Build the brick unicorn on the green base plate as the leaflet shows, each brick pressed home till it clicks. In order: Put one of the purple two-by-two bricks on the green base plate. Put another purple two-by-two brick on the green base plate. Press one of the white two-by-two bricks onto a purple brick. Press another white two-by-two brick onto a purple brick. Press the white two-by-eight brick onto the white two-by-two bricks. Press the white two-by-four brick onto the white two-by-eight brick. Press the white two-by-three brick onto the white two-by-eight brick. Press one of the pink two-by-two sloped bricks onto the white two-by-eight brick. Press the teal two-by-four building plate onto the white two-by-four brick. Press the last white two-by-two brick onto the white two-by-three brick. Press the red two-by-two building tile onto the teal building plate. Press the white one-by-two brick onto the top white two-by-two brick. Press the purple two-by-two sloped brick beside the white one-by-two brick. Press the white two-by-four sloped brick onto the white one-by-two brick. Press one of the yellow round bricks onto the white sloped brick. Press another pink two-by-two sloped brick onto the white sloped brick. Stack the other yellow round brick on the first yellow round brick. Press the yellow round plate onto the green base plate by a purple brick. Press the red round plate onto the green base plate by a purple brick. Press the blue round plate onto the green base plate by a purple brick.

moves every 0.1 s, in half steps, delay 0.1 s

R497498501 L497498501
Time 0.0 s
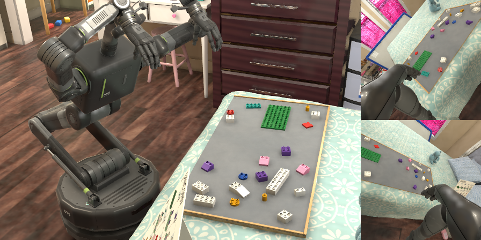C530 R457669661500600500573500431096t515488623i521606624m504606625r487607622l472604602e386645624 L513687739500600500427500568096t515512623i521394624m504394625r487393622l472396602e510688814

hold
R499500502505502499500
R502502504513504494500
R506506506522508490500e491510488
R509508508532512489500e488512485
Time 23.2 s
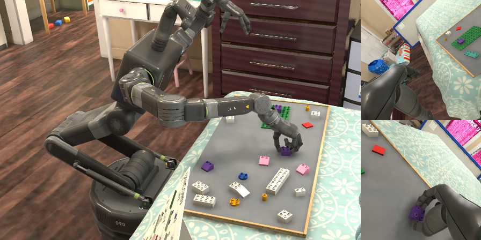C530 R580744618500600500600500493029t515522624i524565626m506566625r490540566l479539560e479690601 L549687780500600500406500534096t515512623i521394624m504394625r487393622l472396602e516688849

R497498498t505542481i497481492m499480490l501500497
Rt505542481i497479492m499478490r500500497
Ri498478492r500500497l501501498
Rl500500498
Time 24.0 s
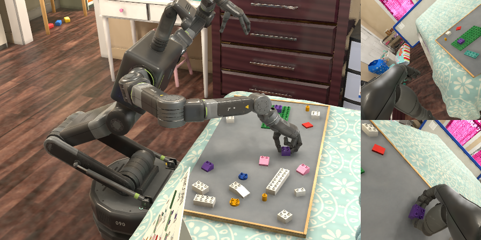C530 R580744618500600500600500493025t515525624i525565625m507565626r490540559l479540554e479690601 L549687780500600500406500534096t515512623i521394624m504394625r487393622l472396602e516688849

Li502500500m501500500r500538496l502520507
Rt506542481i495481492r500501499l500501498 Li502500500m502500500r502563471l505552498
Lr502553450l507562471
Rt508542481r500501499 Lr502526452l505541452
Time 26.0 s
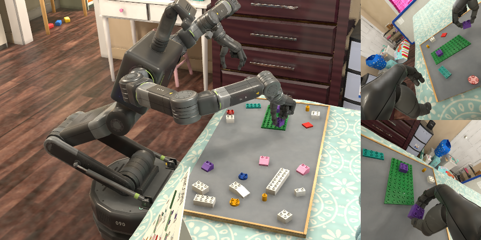C530 R579733654501600500567500574025t517524624i524564625m509564625r490543556l478542551e492691609 L542711729500600500402500519047t515484624i524423625m506422625r490460566l479461560e545664807

R496516591500440500500 L478564372498486499500t500502500r500500501e524498327
R497524571500460500500 L478564374498488499500i500499500e511512336
R497534543500478500500 L478568374500488500500e503526342
R498528518 L481566385498490499500e493530362
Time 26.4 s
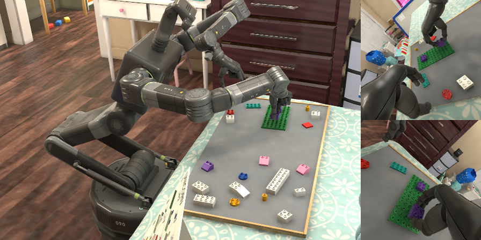C530 R579736671501600500533500595025t517524624i524564625m509564625r490543556l478542551e502695619 L538723704500600500401500510047t515484624i524423625m506422625r490460566l479461559e551662774

L484560403
R499504502t503543480 L490550433498496499500
L495540459
L497528482
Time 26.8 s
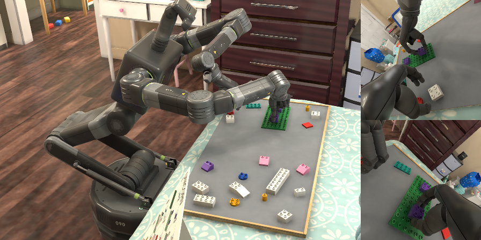C530 R579740673501600500529500596025t517524624i524564625m509564625r490543556l478542551e503697620 L535735685500600501400500506047t515485624i524422625m506422625r490460566l479461559e549668752

hold
hold
hold
hold
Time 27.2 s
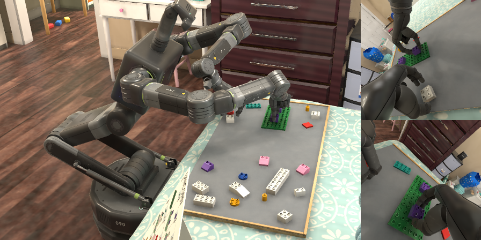C530 R579740673501600500530500596025t516524624i524564625m509564626r490543556l478542551e503697620 L535739682500600500400500505047t515485624i524422625m506422625r490460566l479461559e549670748

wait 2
Ri497481493m496478489 L500496504
hold
R498496503
Rm500480490
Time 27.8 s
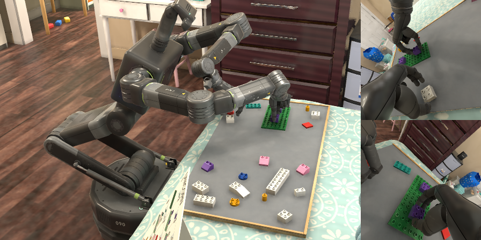C530 R579740673501600500530500596025t516524624i525565625m505564626r490543556l478542551e503697620 L535739683500600500400500505047t515485624i524422625m506422625r490460566l479461559e549670749

hold
R499498502m502481491
R500502504499498497500 L500510500
R500508507499496495500 L500522500t500497500i500503500m500503500
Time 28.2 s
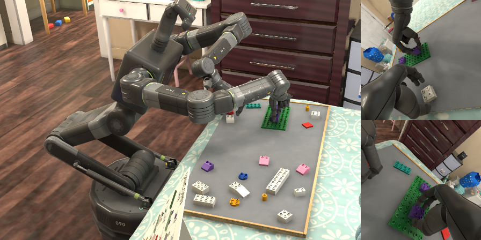C530 R579740673501600500530500596025t516525624i525565625m504564625r490543556l478542551e503697620 L535739683500600500400500505047t515485624i524422625m506422625r490460566l479461559e549670749

R500510507 L502526501t500495500i500505500m500505500
R498508503t504542481m499480491 L502520501
R500502500 L499512502t500496500i500505500m501505500
R501500498 Lt500497500i500505500m501505500
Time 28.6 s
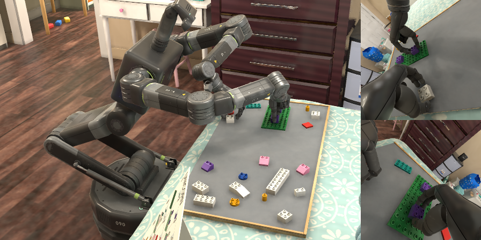C530 R580741674503600500528499596025t516525624i525565626m506564625r490543556l478542551e503698620 L536743682500600500400500505039t515481624i524426625m506427625r490460566l479461559e550673748

R502502501 L499502502t500497500i500505500m500505500
R500500507 Lt500497500i500505500m500505500
R498500508 Lt500497500i500505500m500505500
R493500507 Lt500501500i500505500m500501500
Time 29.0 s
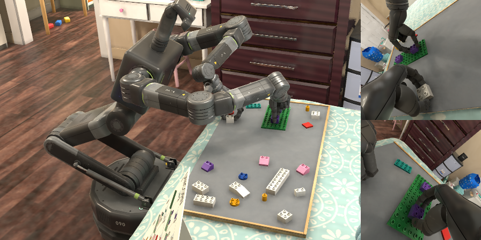C530 R580742673503600500528499596025t516525624i525565626m506565626r490543556l478542551e504698620 L536744682500600500400500505030t515478624i524432625m506432625r490460566l479461559e550674747

R492500502 Lt501486497i499506498m499506497r500500498
R492500498 Lt503469490i498513495m499513494r500500497l500500498
R498500496 Lt505457482i497518493m499519491
R500502496 Lt504460483i497519493r500500497l501500497
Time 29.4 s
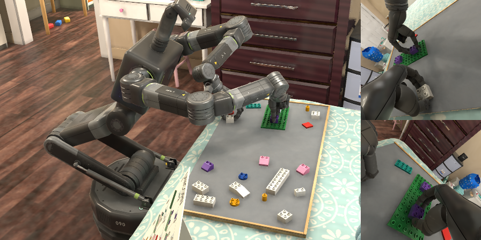C530 R579742674503600500528499596025t516525624i525565626m506565626r490543556l478542551e503698619 L536744682500600500400500505026t515476624i524434625m506435625r490460565l479461559e550674748

R501502498 Lt504460482i497521492m499520491r500500497
R502504501 Lr500500497l501499498
R501510503 Lr500500497l500500498
R501514503 L499498502
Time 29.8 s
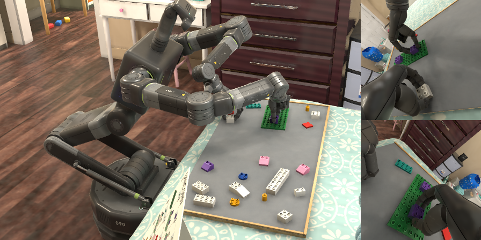C530 R579742674503600500528499596025t516525624i525565626m506565626r490543556l478542551e503698620 L536744682500600500400500505025t515475624i523434625m505435625r490460561l479460555e550674748

R499518502 Lt504460482r500499497l500500498
R499520502
hold
Lr500499498l500499498
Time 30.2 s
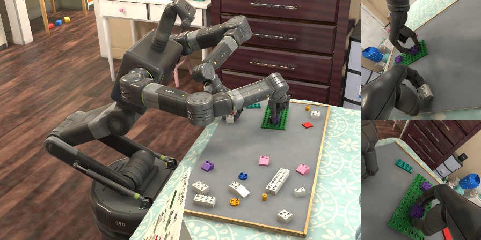C530 R579743674503600500528499596025t516525624i525565625m506565626r490543556l478542551e503699620 L535744682500600500400500505025t515475624i523434625m505435625r490459558l479460553e550674747

hold
Rt504542481i495479492m499478489
Lr499499499l500499499
R499514502
R499506502
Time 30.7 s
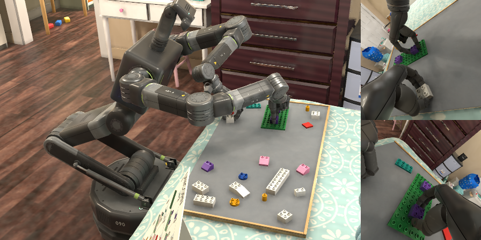C530 R579743674504600500528499596025t517524624i524564625m510564625r490543556l478542551e503699620 L535744682500600500400500505025t515475624i523434625m505435625r490458556l478459551e550674748

R497502501t500523493i499490497m497489496
R497498501t499500500i501500500m499500500
Rt500499500i500501500m500501500
R497498501t500499500i499501500m501501500
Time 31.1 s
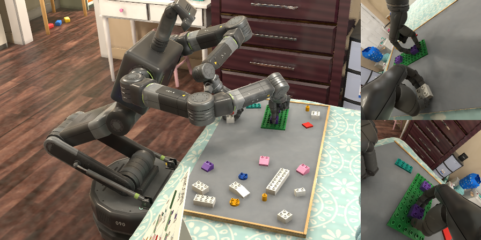C530 R580743674503600500528500596027t518523624i524565625m509565625r490543556l478542551e504699620 L536744682500600500400500505025t515475624i523434625m505435625r490458556l478458551e550674748

R497486498t500499500i499502500m501501500
R497468493t500498500i500502500m500502500 Lt503460482r500499500
R493454473500508500500t499495500i500507500m499508500r500499502l500499501e488474488
R487452436500520500500t498493500i500511500m500512500r500497504l500499503e468472469
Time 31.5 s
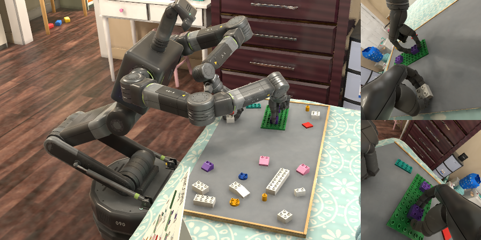C530 R579741673503600500528500596031t518521624i524567626m510567626r490543556l478542551e503698619 L536744682500600500400500505025t515475624i523434625m505435625r490458556l478458551e550674748

R483462401500538500500t498495500i500509500m497509500r500497505e445478448 L499488502
R480474380500552500500t498498500r500499506l501499505e428486437 L500472500
R479486377500562500500i500501500r500500504e427488439 L519454495500502500500
R480488380502568501500r500501503l500500503e424488444 L550442491499506502500
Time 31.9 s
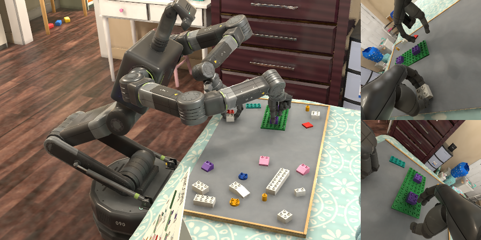C530 R577733657503600499547499588048t516515625i524578626m508578626r490540562l478540555e494693611 L536742682500600500400500505025t515474624i523434625m505435625r490457556l478458551e549672748

R481490385502570501500t500501500m499500500r500500502l500500502e429486454 L588442483499514502500
R481492390501572503500r500500502 L617452478499522502500e518498558
R481494392499572502500 L632466473497528501500e518508551
R481496392500574500500l501500501 L637474471497528501500
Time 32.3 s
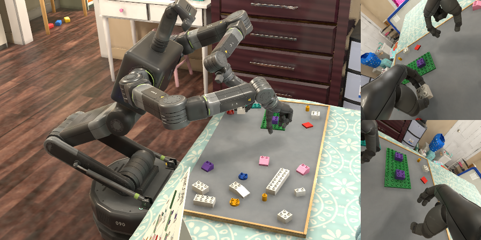C530 R574732634501600499581499558047t515516625i524578626m506578626r490540565l478540558e479690601 L550732679499600500401499513025t514474624i523434625m505435625r490457556l478458551e551670756

R481496392500574500500 L625490476498524499500
R481498392502574501500 L604508479498518499500
R481496390500574500500l500499501 L572522486498512499500
R481498385500574500500 L539530493
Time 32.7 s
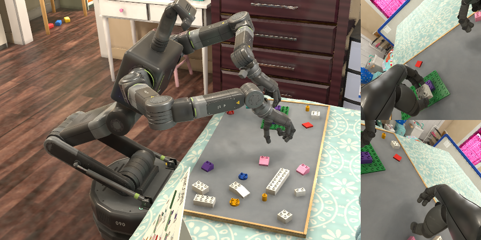C530 R571732614500600499599500514047t515516625i524578626m506578626r490540566l479540559e469688597 L573730674498600500404499529025t514474624i523434625m505435625r490457556l478458551e554674761

R480500383500570500500e486492496 L513528498
R480504380500566500500e494494499
R480508383500558500500e500498500
R482516395500548500500
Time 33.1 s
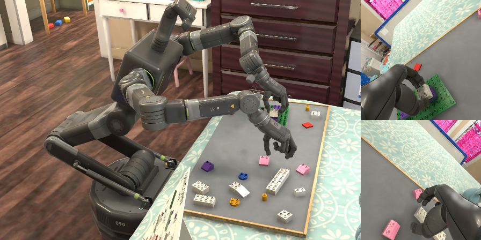C530 R567732591500600500595500468047t515516625i524578626m506578626r490540566l479539560e465687595 L579735673499600499405499531025t514474624i523434625m505435625r490457556l478458551e556678761

R485524421500532500500
R490534452
R496526479498504499500
R498514496
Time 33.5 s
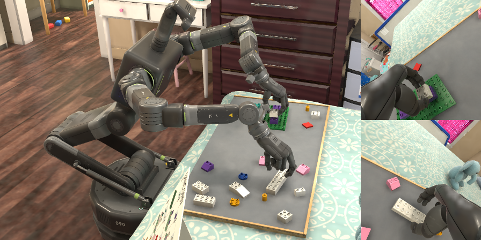C530 R565737574500600501585500447047t515516625i524578626m506578626r490540566l479539560e464689595 L579735673499600499405499531025t514474624i523434625m505435625r490457556l478458551e555678761

hold
hold
hold
L500504500500498500500
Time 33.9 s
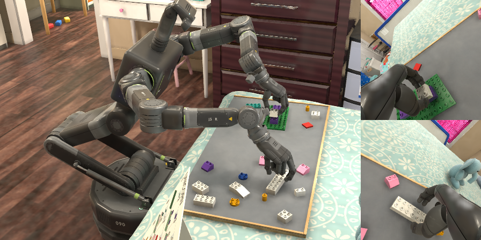C530 R565739574501600500584500446047t515516625i524578626m506578626r490540566l479539560e464690595 L579735673499600499405499531025t514474624i523434625m505435625r490457556l478458551e555678761

L501510498497496501500
L501512498t503460482
L501510498
L503504499
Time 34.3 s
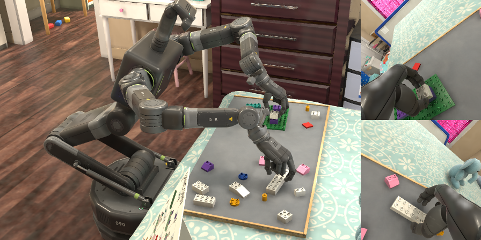C530 R565739573500600500584500447047t515516625i524578626m506578626r490540566l479539560e464690595 L579737673499600498404499529025t514474624i523434625m505434625r490457556l478458551e556679761

L503502499
L501500503
L500500507
L498500508e500498500
